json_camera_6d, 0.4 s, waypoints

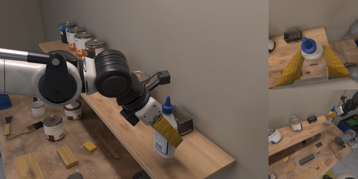R 86 115 657, 50 56 66, 53 41 -74, 63. Camera 942, 0 -88 -48
{"arm": {"position": [0.086, 0.115, 0.657], "rotation": [0.691, -0.717, 0.092, 0.526, 0.412, -0.744], "gripper": 0.063}}

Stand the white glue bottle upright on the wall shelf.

{"arm": {"position": [0.183, 0.102, 0.700], "rotation": [0.686, -0.722, 0.086, 0.526, 0.411, -0.745], "gripper": 0.053}}
